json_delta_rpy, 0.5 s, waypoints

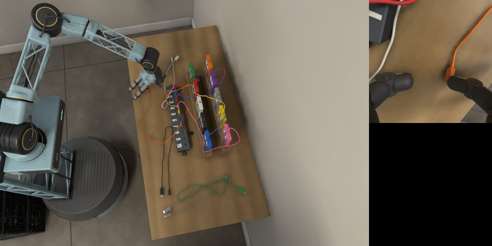R 588 396 20, -8 0 -100, -88 -46 7, 49, tips 0 -37 159, 30 124 157, 0 35 161, -30 125 157. Base. Camera 737 -374 1420, 2 35 -94, 100 -6 0

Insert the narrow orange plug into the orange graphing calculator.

{"arm": {"position": {"x": -18.5, "y": -29.6, "z": 26.2}, "rotation": {"roll": 3.2, "pitch": 1.8, "yaw": 0.4}, "grip": 0.14, "thumb": {"thumb_x": 0.0, "thumb_y": 14.8, "thumb_z": -0.8}, "index": {"index_x": 0.0, "index_y": 0.3, "index_z": -0.3}, "middle": {"middle_x": 0.0, "middle_y": -13.5, "middle_z": -1.2}, "ring": {"ring_x": 0.0, "ring_y": -0.7, "ring_z": -0.2}}}
